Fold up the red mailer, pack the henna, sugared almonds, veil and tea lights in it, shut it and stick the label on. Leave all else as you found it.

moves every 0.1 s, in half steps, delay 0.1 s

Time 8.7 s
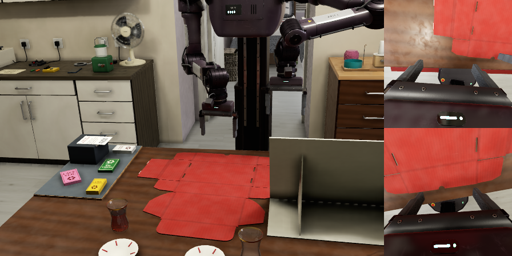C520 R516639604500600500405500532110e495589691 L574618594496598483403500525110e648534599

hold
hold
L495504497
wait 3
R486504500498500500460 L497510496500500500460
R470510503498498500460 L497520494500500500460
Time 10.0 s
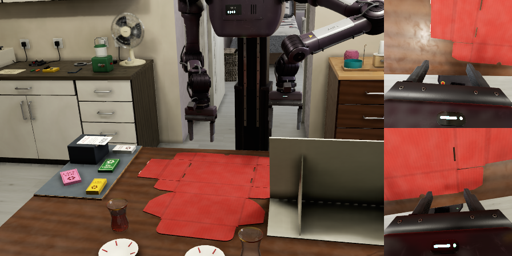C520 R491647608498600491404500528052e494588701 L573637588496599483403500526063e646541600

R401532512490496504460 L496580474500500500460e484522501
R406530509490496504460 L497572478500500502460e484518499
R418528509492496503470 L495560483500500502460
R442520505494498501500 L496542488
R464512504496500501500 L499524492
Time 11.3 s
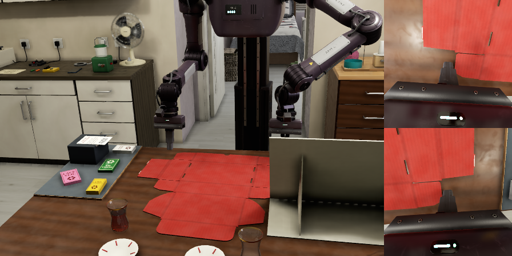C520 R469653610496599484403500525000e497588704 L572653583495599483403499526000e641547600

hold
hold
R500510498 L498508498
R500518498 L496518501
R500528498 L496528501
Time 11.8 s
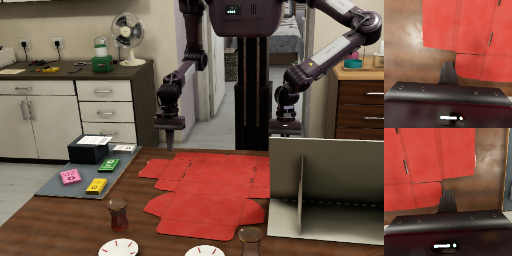C520 R469656610496599484403500525000e497588703 L572656584495599484403500526000e641548600

R502534498 L496532499
R502528498 L496530501
R500520498 L496522501
R500512500
hold
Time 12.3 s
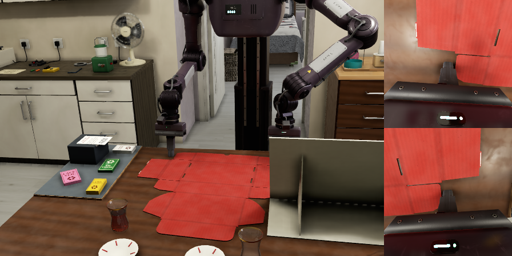C520 R469660610496598483403500525000e495588703 L572660584495598483403500526000e639551600

L498508498
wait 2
R504508499 L492506499
R510508496 L488506500
R514508496 L482506503
R515506496 L480504503
R514498496 L484496501
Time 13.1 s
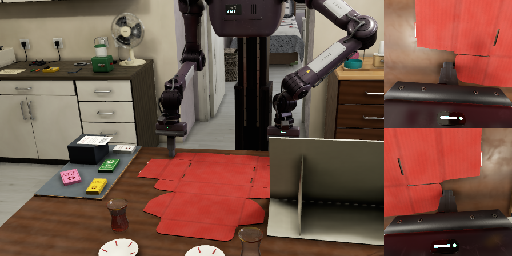C520 R471660610495599484403500526000e495588703 L570660584496599483403500526000e637552600

R510486496 L490484500
R514466496 L486464500e505484493
R519454495 L480452503e502480489
R521460495 L477456506500500502500
R517474495 L478470503
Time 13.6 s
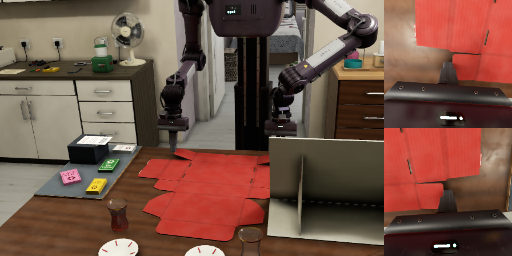C520 R473652609495599484403499526000e496587704 L568652585496598483403501526000e638548598

R502494498 L496492499
R486512502 L511510494
R480530503 L521532493
R480544503 L519544495
R486542502 L512542496
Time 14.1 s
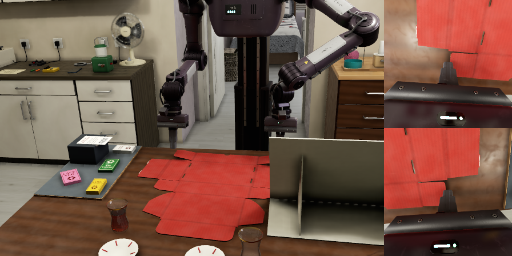C520 R471656610496599484403500525000e497587703 L570656584496599483403500525000e639549600

R496532501 L500532498
R508518497 L490516502
R514504496 L484502503
R513498504 L493498505
R514500514500500500500 L500500510500502500500
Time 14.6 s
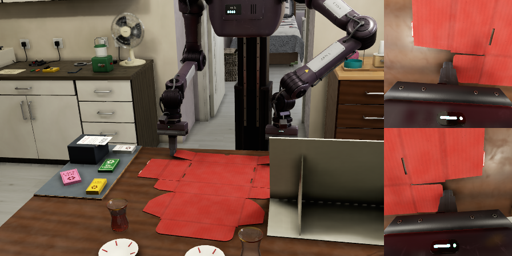C520 R472659610495599483403500526000e495587704 L569659584496598483403500525000e638551600

R521502529500502500500 L505502519500504502500
R527504542500504498500 L510502527500506502500
R530504548500504498500 L513500532500506502500e519490507
R530504546500504498500 L513500530500506502500
R524504535500504498500 L508502523
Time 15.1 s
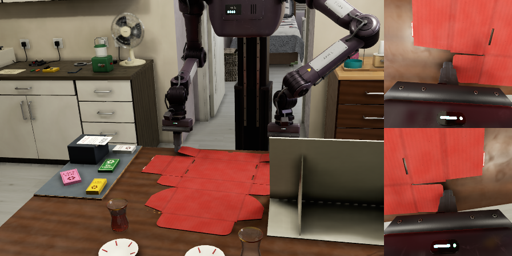C520 R477659620495598483404500529000e497584716 L573659591495598483404500530000e642549602

R518502522 L503500516502502500500
R513492508502500500500 L493490509
R516480497 L485478504
R529464491 L471462509
R544452487 L456450513
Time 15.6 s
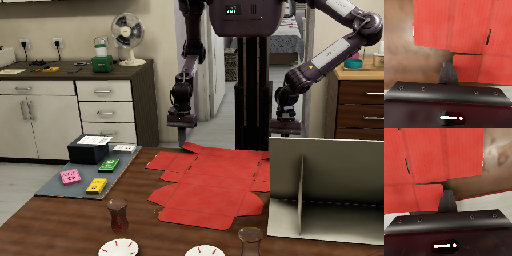C520 R480656624494598484405499532000e495583719 L574656594496599483405501531000e643548602

R560456480 L436454518
R571470477 L425468522e450518478
R573490474 L423488522e438526479
R569504475 L426504520e435530486
R562524480 L436524518
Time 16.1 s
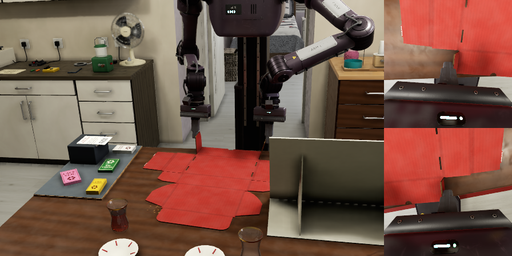C520 R499647618494599484405499531000e486584714 L555647600495599484405500531000e629554597

R550538484 L450538516
R531544489 L469546511
R514546496 L488546502
R504540499 L498540498
R498528500 L502528498
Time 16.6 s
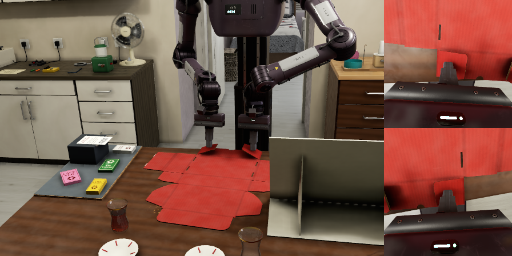C520 R507657615494599484405500531000e486586708 L547657602495599484405500531000e620560599

R496506499 L504506497
R492490499 L505484495
R486460502 L509458493e519482491
R481434505 L515434492e524472486
R469428507 L529426489e537466488
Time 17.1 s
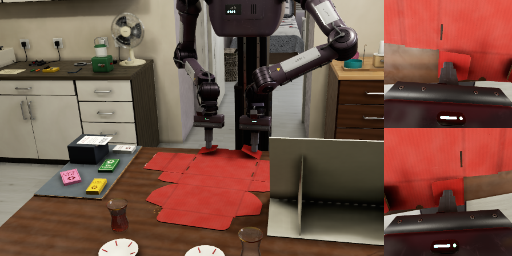C520 R505652616495599484405500531000e485585711 L549652601494599484405500531000e624557597

R457432507 L542432481
R446452492 L541454463
R441478473 L532478444
R434496452 L524496423
R429506438 L520508408
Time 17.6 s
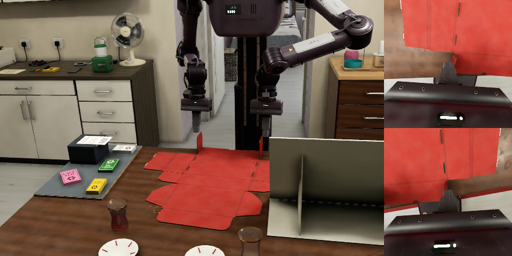C520 R491639614495599484405500531000e492586710 L559638592495599484405500531000e634548596

R430516430 L515516402
R436524427 L509522403e494488491
R441530424 L501530405e482494487
R445534424 L497534407e472502486
R445534422 L497536407e466506487
